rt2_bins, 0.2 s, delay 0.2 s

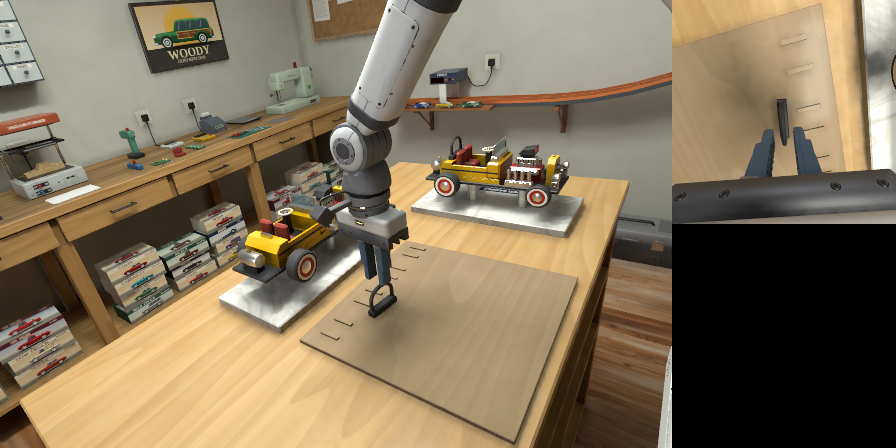R 552 -38 81, 0 0 -100, 99 -15 0, 21. Camera 213 403 451, 62 -66 -43, -77 -62 -15

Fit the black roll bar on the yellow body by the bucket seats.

0 128 128 119 128 128 128 207
